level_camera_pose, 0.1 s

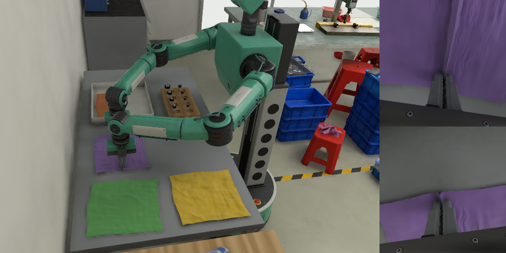R -267 924 1232, -1 100 1, 97 0 24, 2. L -218 924 1035, -1 100 1, 97 0 25, 3. Base. Camera 938, 4 57 82, 100 -6 0
R433731558499600501597500524002 L446731509499600501597500525003 B500500500

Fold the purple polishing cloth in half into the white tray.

R433732558500600501597500524000 L446732508499600501597500525000
